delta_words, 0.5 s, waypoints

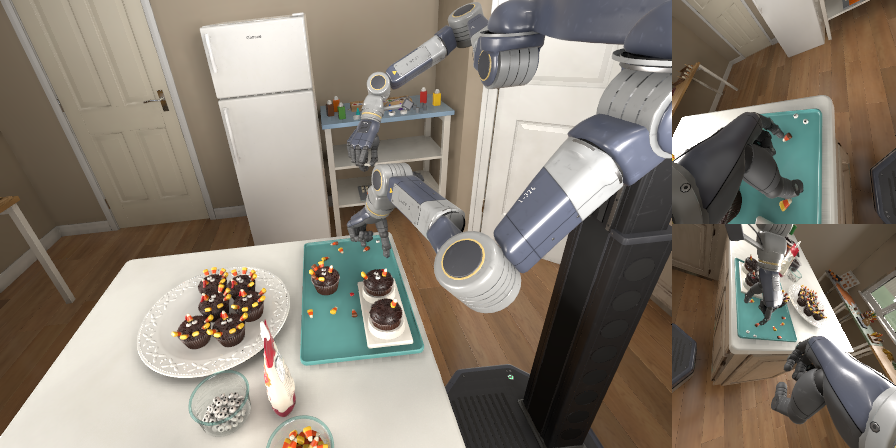R 56 427 1004, 0 100 0, -54 0 -84, 9, tips 18 30 107, 18 64 108, 6 43 74, -10 41 66, -22 39 60. L 46 541 768, 8 99 -11, 60 -13 -79, 49, tips 15 -3 124, 15 -90 125, 6 -43 74, -10 -40 66, -22 -39 59. Base. Camera 575, -5 52 86, 100 10 0

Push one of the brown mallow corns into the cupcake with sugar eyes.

R right 1 tipaway 0 open 1t500499500i500500501m500500500r500500500l500500500 L left 9 up 8 away 14 tipnear 3 cw 11 tipleft 12 close 27t502481482i502523483m500500500r500500500l500500499 B500500500
